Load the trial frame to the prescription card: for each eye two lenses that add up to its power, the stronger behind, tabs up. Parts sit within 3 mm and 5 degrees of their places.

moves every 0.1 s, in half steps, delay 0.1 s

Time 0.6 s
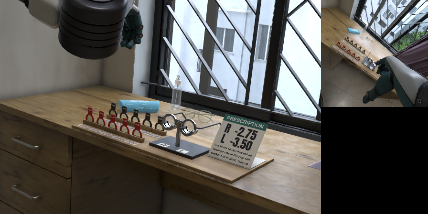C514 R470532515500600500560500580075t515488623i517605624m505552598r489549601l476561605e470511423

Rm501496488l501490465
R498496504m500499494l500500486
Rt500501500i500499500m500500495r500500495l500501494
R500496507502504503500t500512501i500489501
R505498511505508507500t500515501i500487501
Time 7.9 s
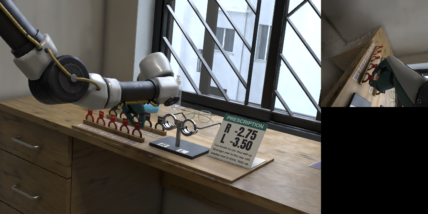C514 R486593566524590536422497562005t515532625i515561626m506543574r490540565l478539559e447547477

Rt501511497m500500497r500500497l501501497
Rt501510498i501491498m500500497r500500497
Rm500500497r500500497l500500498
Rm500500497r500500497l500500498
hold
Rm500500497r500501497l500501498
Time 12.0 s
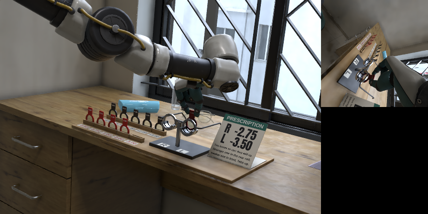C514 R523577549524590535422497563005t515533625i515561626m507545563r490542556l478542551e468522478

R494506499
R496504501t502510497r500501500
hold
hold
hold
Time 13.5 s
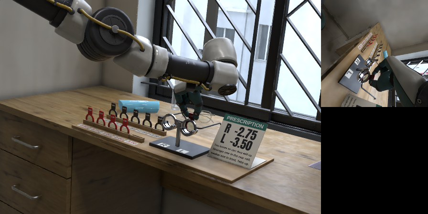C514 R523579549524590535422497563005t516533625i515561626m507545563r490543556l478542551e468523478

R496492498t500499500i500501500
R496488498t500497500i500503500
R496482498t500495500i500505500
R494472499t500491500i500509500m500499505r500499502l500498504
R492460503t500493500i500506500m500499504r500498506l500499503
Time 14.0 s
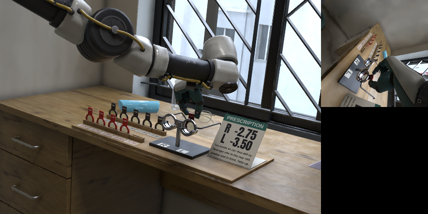C514 R523576548524590535422497563014t515527625i515568626m507544564r490542557l478541551e468523478

R473458517t500496500m500498508r500499504l501498506
R444466532m500500506l500500503
R415480549i500499500m500500506r500500502l500500503
R400490560t500501500m500500502l500500502
R393494567t500501500m500500502r500500502
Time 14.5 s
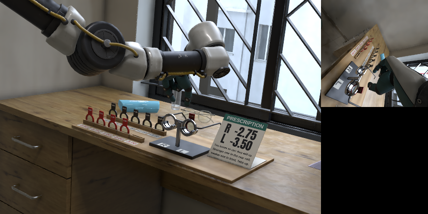C514 R509570557525590535422497563018t515523625i515570626m507543573r490541562l478540557e462533476

R393496567r500500502
R392496565r500500502l501500501
R392498565r500500502
R394496564l500499501
R392496565r500499501l500499501
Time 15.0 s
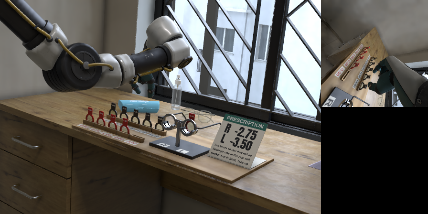C514 R484570573525590535422497563018t515524625i515570626m507543574r490541565l479540559e449543483

R392496565502498499500r500499501
R394498564
R395500566
R396506565
R405528559
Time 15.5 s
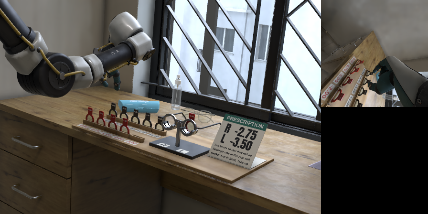C514 R459571589525590535422497562018t515524625i515570626m507543574r490540566l479539560e433548494

R416552551
R441570534
R467570518
R486552505
R494530502
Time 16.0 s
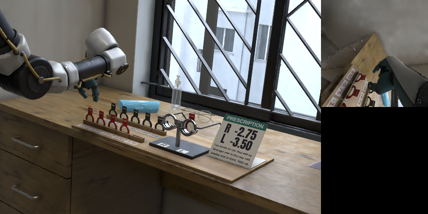C514 R446585597525590535422497562017t515524625i515570626m507543574r490540566l479539560e423550497

R497510500
hold
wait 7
R500498500
hold
hold
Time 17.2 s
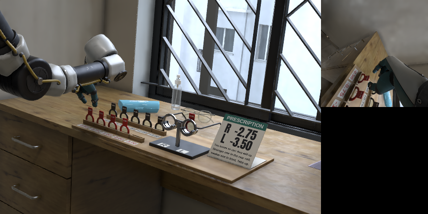C514 R447587597525590536422497562017t515524625i515570626m507543574r490540566l479539560e423550497

hold
R498508501502500499500t500506500i500494500
R501520502
R501526502t500506500i500493500
R500520500t499505500i500493500
R497512500t499505500i500493500
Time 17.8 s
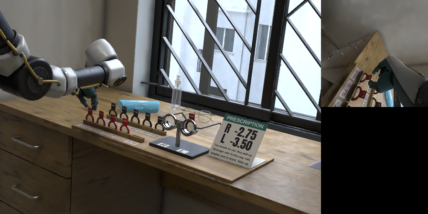C514 R447591597525590536422497562008t515530625i516563626m507543574r490540566l479539560e423550497

R497508500t500501499i500496499
R497504500t501505498i501494498m500500499r500500499l500500499
Rt502510497i502490496m500500497r500500497l501500497
R497498500
Rm500500497r500500497l501501497
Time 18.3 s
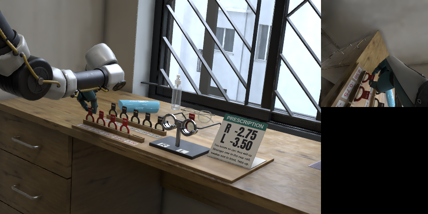C514 R447593597525590536422497562005t515531624i516559625m507543572r490540564l479539558e423550497

Ri501492498m500500497r500500497l501501497
Rm500500497r500500497
Rm500500497r500500497l500500498
hold
Rm500500497r500501497l500500498
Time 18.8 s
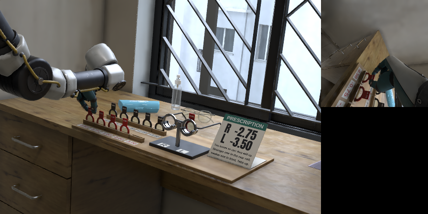C514 R447593597525590536422497562005t515531624i516560626m507544568r491540559l479540554e423550497

R497496500
R497490500m500500497l500501498
R497476500
R498454501m500501498r499501499l500501499
R502428499
R508402494
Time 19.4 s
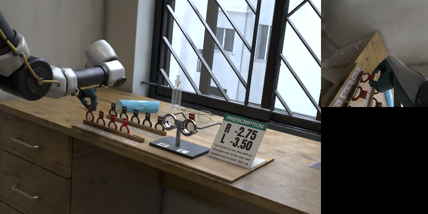C514 R447588597525590536422497562005t515532624i516560626m507544564r490541557l478541551e424550497

R523390481r500502499l500501500
R545396466
R566418452
R585440441
R594464432
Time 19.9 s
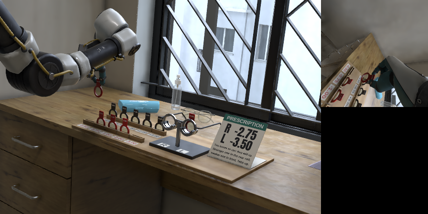C514 R457566590525590537422497562006t515532624i516560626m507545563r490543556l478542551e435547494

R599482429
R599492429
R600496430
R599496431500502500500
R597498430
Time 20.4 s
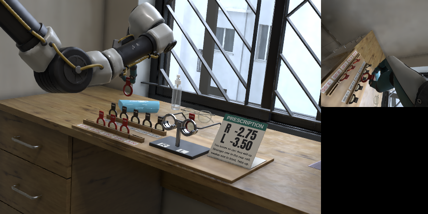C514 R482563573525590536422496562006t515532624i516560626m507545563r490543556l478542551e451542482

R599498429
R601498428
R599496429
R597496430
R589500436
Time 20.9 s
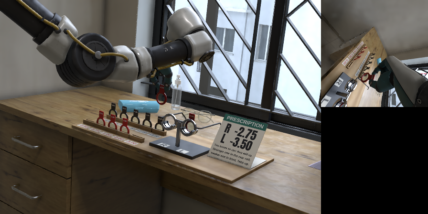C514 R507563556525590536422496563006t515532624i516560626m507545563r490543556l478542551e463532473

R573504447
R550508463
R525508480
R507506493
hold
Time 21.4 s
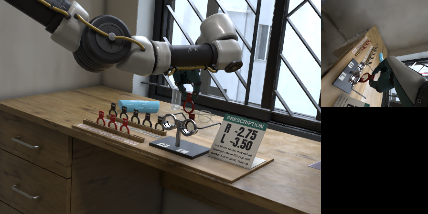C514 R521565546525590536422496563006t515532624i516560626m507545563r490543556l478542551e468526472

hold
hold
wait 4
R496502498
R495510496502498499500
R495524496
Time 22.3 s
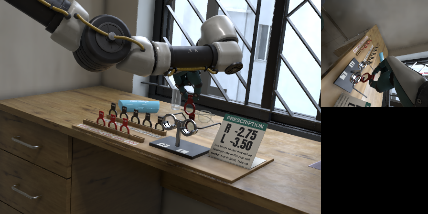C514 R521566546525590536422496563006t515532624i516560626m507545563r490543556l478542551e467527471

R494534499502498499500
R496540501
R497538500
R497530500
R496522498
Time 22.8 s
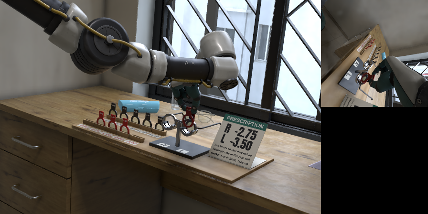C514 R521576546525589537422496562006t515532624i516560626m507545563r490543556l478542551e466528473

R494514499
R496510498t502510497i501491497
R497506500
hold
R497498500
